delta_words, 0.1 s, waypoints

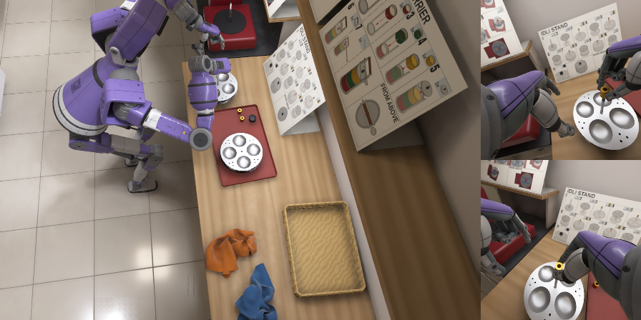R 0 1374 1114, -11 90 42, 96 0 27, 5, tips 16 32 125, 16 60 126, 6 44 68, -10 41 61. L -30 1367 1217, 8 96 -27, -96 1 -28, 52, tips 15 -1 124, 15 -92 125, 6 -44 74, -10 -40 66. Base. Camera 1551, 6 90 44, 100 -7 0

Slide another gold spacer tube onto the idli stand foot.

R down 4 close 5t501505499i500496499m500500500r500500500 L left 1 away 1t500499500i500500500m500500499r500500499
